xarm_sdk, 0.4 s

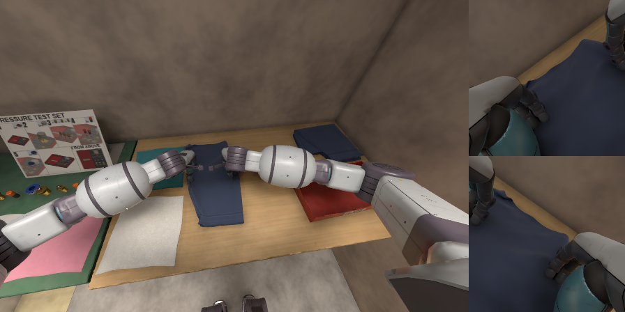R 637 -36 28, 4 0 -100, 100 5 4, 80, tips 21 8 153, 30 108 155, 6 109 154. L 642 150 26, 3 1 -100, -100 3 -3, 80, tips 22 -8 153, 30 -108 154, 6 -109 155. Base. Camera 157 -9 696, 64 -7 -77, -12 -99 0
right.set_servo_cartesian([636.9, -35.5, 28.3, 177.8, 0.2, 92.9])
right.set_gripper_position(573)
right.move_thumb(21.1, 7.7, 153.2)
right.move_index(29.7, 108.0, 154.6)
right.move_middle(5.7, 108.7, 154.3)
left.set_servo_cartesian([642.1, 149.9, 26.3, -178.0, 0.3, -91.7])
left.set_gripper_position(572)
left.move_thumb(21.8, -8.1, 153.3)
left.move_index(30.1, -108.3, 154.2)
left.move_middle(5.7, -108.8, 154.7)
base.move(0.0, 0.0, 0.0)

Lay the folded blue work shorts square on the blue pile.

right.set_servo_cartesian([636.7, -35.4, 25.9, 177.8, 0.2, 92.9])
right.move_thumb(21.2, 7.4, 153.2)
right.move_index(29.7, 107.4, 154.6)
right.move_middle(5.7, 107.7, 154.3)
left.set_servo_cartesian([641.9, 149.7, 24.3, -178.0, 0.3, -91.5])
left.set_gripper_position(574)
left.move_thumb(21.4, -7.1, 153.3)
left.move_index(30.1, -108.5, 154.2)
left.move_middle(5.7, -108.6, 154.7)
base.move(0.1, 0.0, 0.0)
